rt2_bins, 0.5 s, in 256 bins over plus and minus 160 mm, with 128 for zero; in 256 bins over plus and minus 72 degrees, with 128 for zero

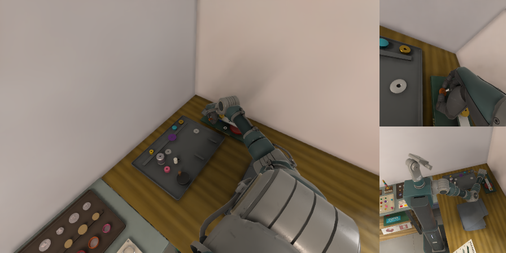R 477 -598 16, 2 -1 -100, 91 -41 2, 8, tips 17 30 107, 18 61 108, 6 45 62, -10 43 56, -22 42 51. Base. Head -46 48. Camera 106 -62 682, 47 -48 -75, -72 -70 0

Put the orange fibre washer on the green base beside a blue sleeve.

0 126 130 127 128 128 128 255 128 128 128 128 128 128 128 128 128 128 128 128 128 128 128 128 128 128 128 128
